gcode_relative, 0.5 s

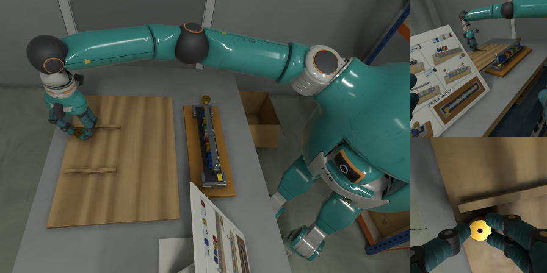R 583 -579 878, 0 -2 -100, -67 75 -1, 15, tips 0 -17 145, 12 15 146, -12 16 146. L 419 159 1069, 15 -97 -20, -96 -9 -28, 126, tips 0 75 145, 12 -74 147, -12 -74 147. Base. Camera 709 -100 1439, -52 -35 -78, -69 70 15

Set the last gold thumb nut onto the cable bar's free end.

T1 G91 G1 X0.0 Y0.1 Z14.2 A0.0 B0.0 C0.3 S0.4
